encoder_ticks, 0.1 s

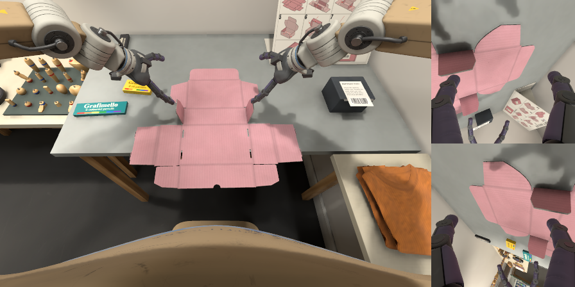R joints 96 28 -113 81 -33 -1 -28, 577 -138 130, 45 42 -79, -89 20 -41, 126, tips 0 -75 146, 0 74 146. L joints 97 32 -116 85 -31 -2 -27, 571 159 130, 47 -41 -78, 88 23 41, 126, tips 0 74 146, 0 -73 147. Torso joints 511. Base. Head 0 60. Camera 89 0 563, 50 0 -87, 0 -100 0
3141,2366,760,2970,1677,2039,1728,126,0,-75,146,0,74,146,3157,2408,733,3017,1698,2021,1743,126,0,74,146,0,-73,147,511,0,0,2048,2048,2730

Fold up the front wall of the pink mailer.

3170,2271,753,2892,1554,2187,1748,126,0,-75,146,0,74,146,3191,2415,734,3106,1617,2037,1793,107,0,61,146,0,-62,147,511,0,0,2048,2048,2729
